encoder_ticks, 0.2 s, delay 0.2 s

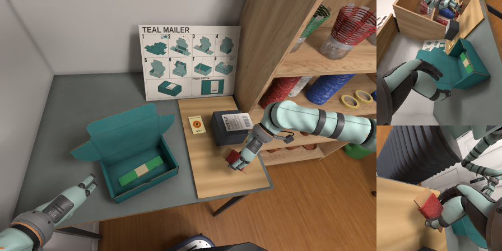R joints 38 74 -50 112 132 -73 -73, 361 -237 95, 20 11 -97, -49 87 0, 49, tips 13 6 105, 18 67 105, 3 68 105. L joints 9 26 5 131 82 -94 -17, 422 208 171, 48 -4 -88, -39 88 -26, 36, tips 12 -15 104, 18 -64 106, 3 -64 105. Torso joints 314. Base. Camera 230 78 654, 47 -32 -82, -43 -90 11
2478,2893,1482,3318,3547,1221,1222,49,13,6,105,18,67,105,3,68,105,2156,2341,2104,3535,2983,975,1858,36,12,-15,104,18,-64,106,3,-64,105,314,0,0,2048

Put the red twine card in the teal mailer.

2538,2891,1487,3343,3561,1214,1308,34,14,23,103,17,54,103,3,63,104,2156,2341,2105,3534,2983,975,1858,36,12,-15,104,18,-64,106,3,-64,106,314,0,0,2048
